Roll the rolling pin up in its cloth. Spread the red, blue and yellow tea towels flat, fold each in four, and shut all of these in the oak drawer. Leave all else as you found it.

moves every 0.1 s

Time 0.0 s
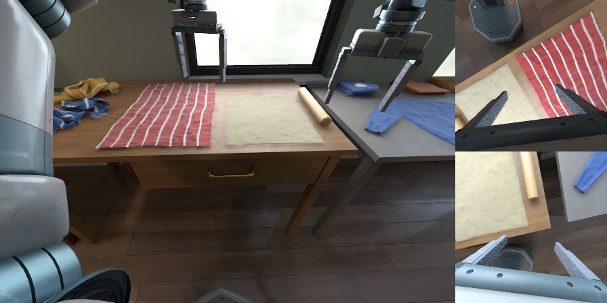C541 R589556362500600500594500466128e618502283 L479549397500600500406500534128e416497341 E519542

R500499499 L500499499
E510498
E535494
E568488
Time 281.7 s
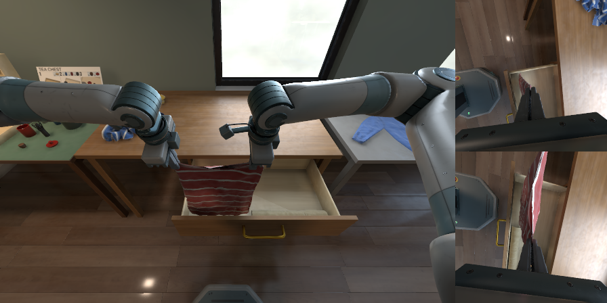C545 R519606340501597525501475597003e602542330 L456607341500597526501474597003e372539319 E500545

hold
L500499498
hold
R501499499
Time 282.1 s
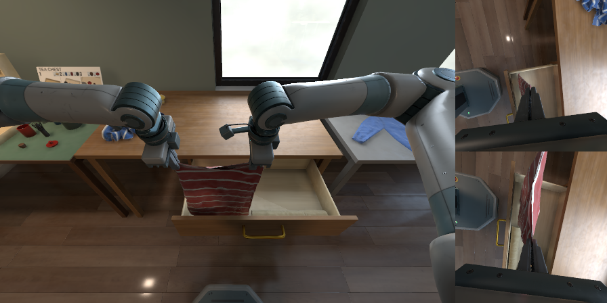C545 R519606340501597525501475597003e602542330 L456607341500597526502474597003e372539319 E500545

hold
hold
hold
hold
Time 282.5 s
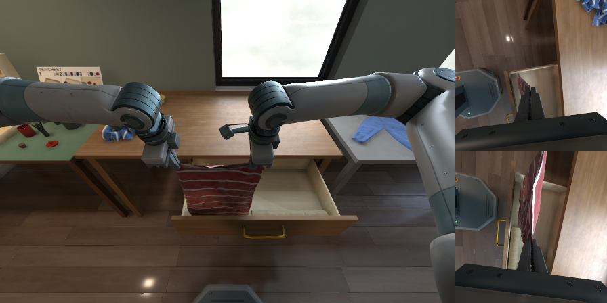C545 R519606340501597525501475597003e603542330 L456607341500597526502474597003e372539319 E500545

hold
hold
hold
hold
hold
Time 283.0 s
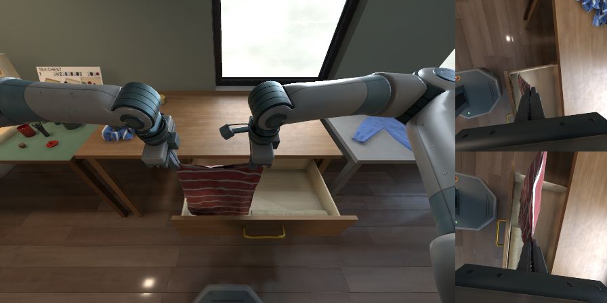C545 R519606340501597525501475597003e603542330 L456607341500597526502474597003e372539319 E500545

R501504499 L500505500
R500511500 L500511501
R500519505 L500519505
R500524511501500500500 L500523511
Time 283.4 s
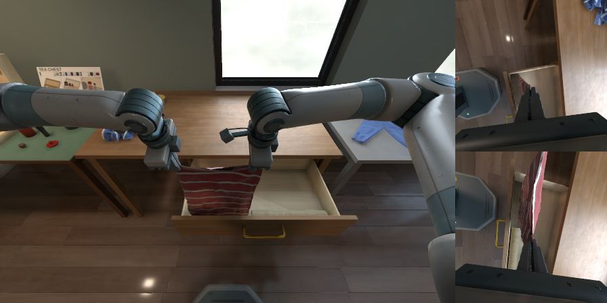C545 R519611341501597525501475597003e602544330 L456611342500597526502474597003e372541319 E500545

R500526519502500500500 L500526519502500500500
R501527524503500500500 L500527525
R501528528503500501500 L500528528503500500500
R501528529503500501500e502515499 L501528529504500500500e504517504
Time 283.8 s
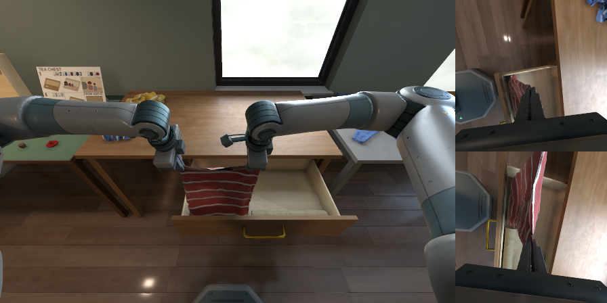C545 R519621350501596528501472596003e603551330 L456621351500596528501472596003e372548320 E500545

R501529529504500500500e500517500 L500529529504500500500e503510504
R501528528504500500500 L501529528504500500500
R500529528504500500500e500514500 L500528528504500500500e505520504
R500529528504500500500e498520500 L500529528504500500500
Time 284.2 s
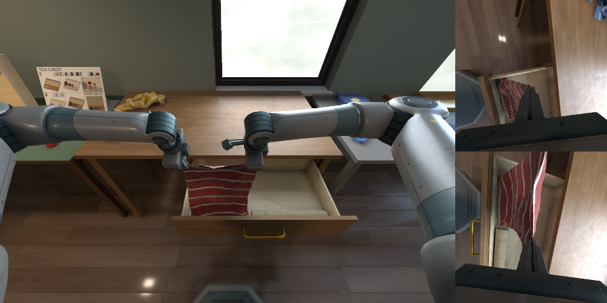C545 R519631360501595532501468595003e602557330 L456632361500595532502468595003e374553321 E500545

R500529529504500500500 L500529529504500500500
R500529528504500500500 L500529529504500500500
R501529528 L501529528
R501529527503500500500 L501529527503500500500
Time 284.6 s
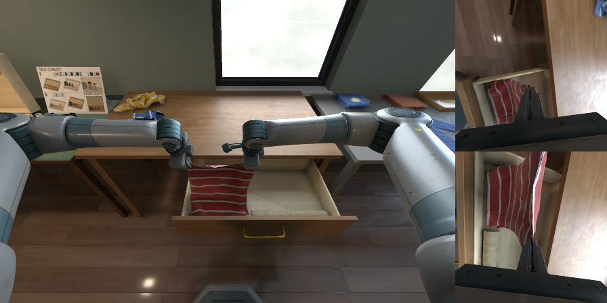C545 R519642370501594535501465594003e601564330 L457642371500594535501465594003e377561322 E500545

R501529528503500500500 L501529527503500500500
R501529528503500500500 L500529528503500500500
R500529528503500500500 L500529528503500500500
R501529527503500500500 L500529527503500500500
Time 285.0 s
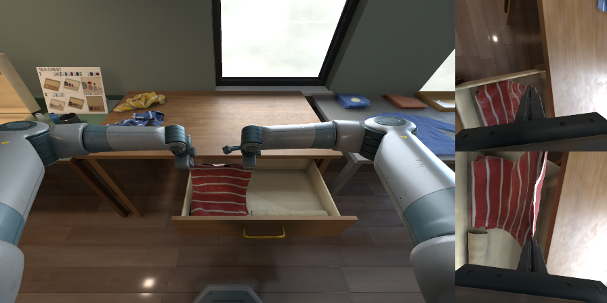C545 R519652380501593538501462593003e598570330 L457653381500593538501462593003e380567324 E500545

R501527525 L500527525503500500500e514515506
R501525522502499501500 L500524523
R500520518502500501500 L501519518502500500500
R501515514502500500500 L500515514502500500500
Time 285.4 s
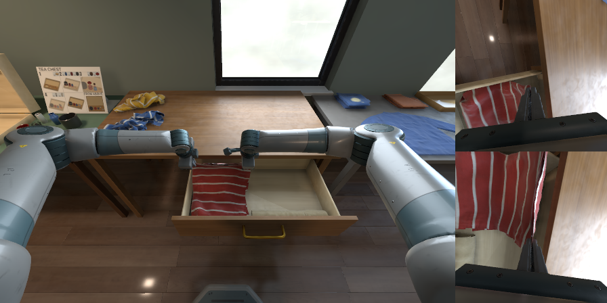C545 R520661388501592539501461592003e595575330 L457661389500592539501461592003e384572325 E500545

R500508508
L500503503
hold
hold
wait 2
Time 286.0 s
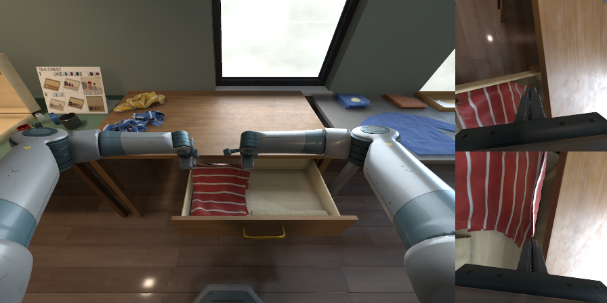C545 R520662390501592540501460592003e594577330 L457663391501591540501460591003e385573326 E500545

hold
R500495496e500495501 L500495496
R501489494 L500489493
R501482490499500500500 L500482490499500500500
R501477486 L500476486
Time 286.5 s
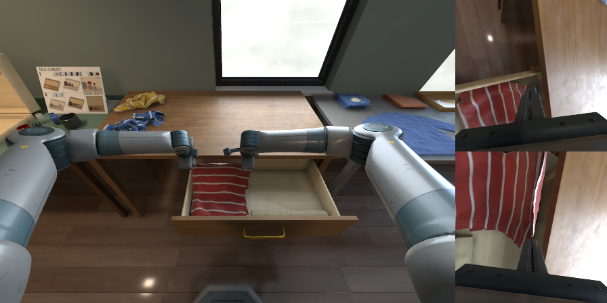C545 R520660388501592540501460592003e595574331 L457660389501591540501460591003e384572325 E500545

R500471482498500500500 L500470483498500500500
R500465478498500500500 L500465479497500500500
R500460475497500500500 L500461475497500500500
R500459472497500500500 L500459473497500500500e492476498
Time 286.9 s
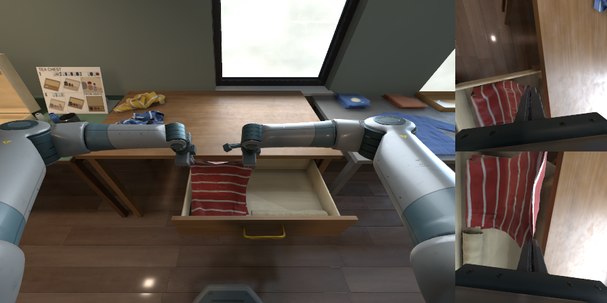C545 R519649381501592538501462592003e598569331 L457649383501592538501462592003e380566324 E500545

R501459472497500500500 L500459471497500500500e491475497
R500459471497500500500 L501458471497500500500
R500459470496500500500e504473501 L501459470496500500500
R500459469496500499500 L500459469496500501500
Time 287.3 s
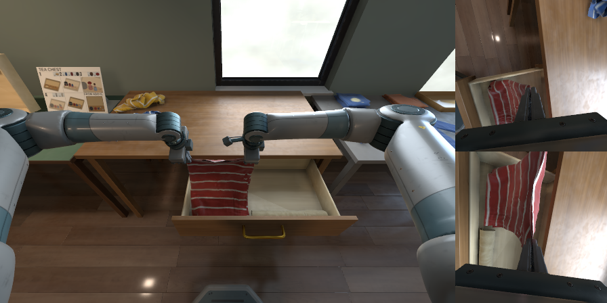C545 R519635372500594535501465594003e601560330 L457635373501594535501465594003e377557323 E500545

R501459469495500499500 L500460469496500501500
R500459469495500500500 L500459469496500500500
R501460469495500500500 L500459469495500500500e496473496
R500460468496500500500 L500460468495500500500
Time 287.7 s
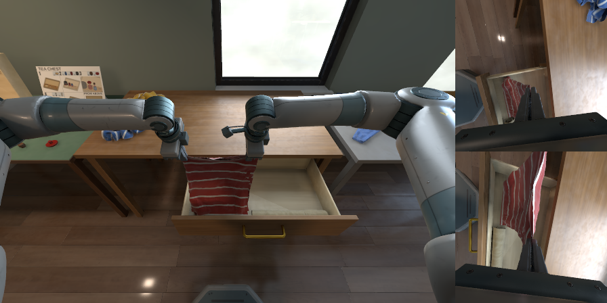C545 R519620361500595530501470595003e603550330 L456620363501595531501469595003e374548321 E500545

R500463466496500500500 L500462466495500500500
R500465463495500500500 L500466463495500500500
R501472460494500499500 L500472460494500500500
R500479458493500499500 L500478458494500501500
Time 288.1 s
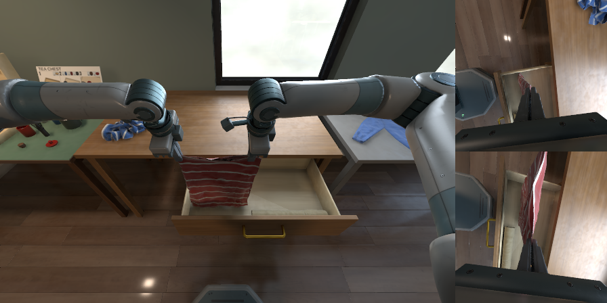C545 R519608349500597526501474597003e603543330 L456608351501597526501474597003e372540319 E500545

R500486461494500500500 L500486460494500501500
R500491465494500500500 L500491465494500501500
R501495472495500500500 L501495472495500500500
R501497479496500500500 L501497479496500500500
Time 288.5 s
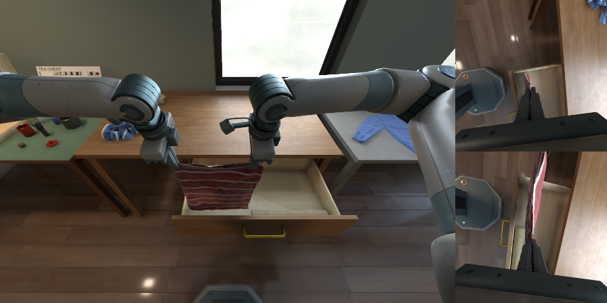C545 R519604337500598519501481598003e603540330 L456605339500598519501481598003e372538318 E500545

R501498487 L500498487
hold
hold
hold
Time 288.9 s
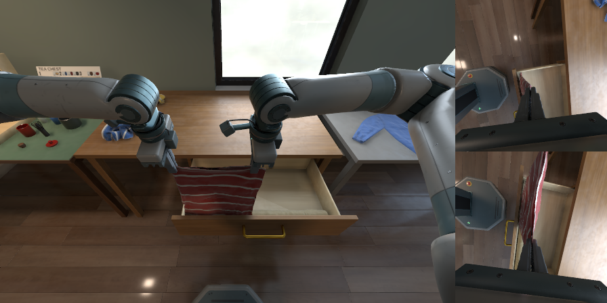C545 R519604334500598517501483598003e603540330 L456604336500598517502483598003e371537318 E500545

hold
hold
hold
hold
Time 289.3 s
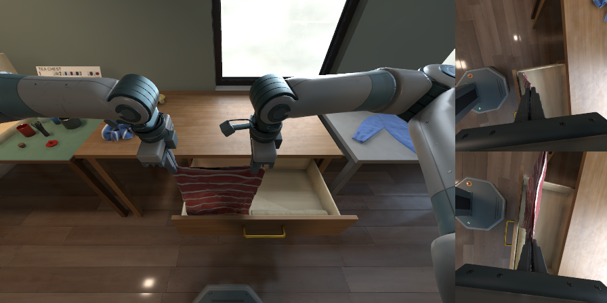C545 R519604334500599517501483598003e603540330 L456604336500598517502483598003e371537318 E500545

R500505502 L501505502
R501511506 L501511506
R501517514 L502517514
R501520523502500500500e502512500 L501520523501500500500e502511504
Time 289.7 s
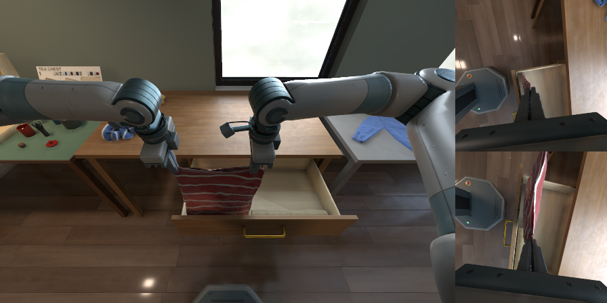C545 R519607337500599517501483599003e603543330 L456608338500598517501483598003e372540319 E500545

R501518533503500500500 L501518533503500500500
R501516540504500500500 L500516540504500500500
R501516544505500500500 L500515544505500500500
R501518544506500500500 L501517544506500500500
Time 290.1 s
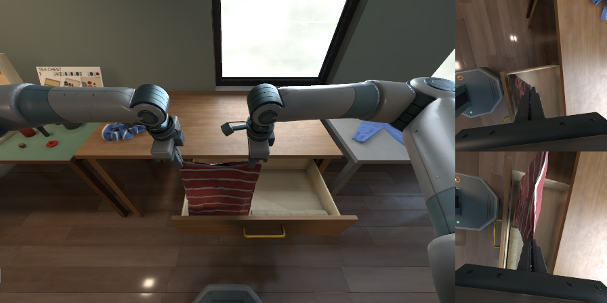C545 R519614349501598520501480598003e603547330 L456614351500598520501480598003e373544320 E500545

R500521543506500500500 L501521543507500500500
R500524541507500500500 L501525541507500500500
R500528539507500500500 L500528539507500500500
R501530537507500500500 L500530537507500500500
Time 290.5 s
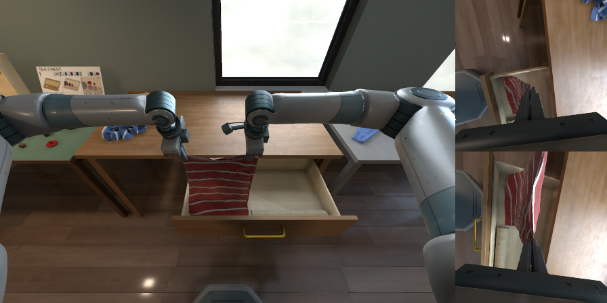C545 R519623364501596527501473596003e602553331 L457623365500596527501473596003e376550322 E500545

R501531536506500501500 L500531536506500500500e509519506
R501532535506500500500 L501532535506500500500e509519506
R501533533506500500500 L501533534506500500500e510520506
R500535532505500500500 L501535532506500500500e511522506
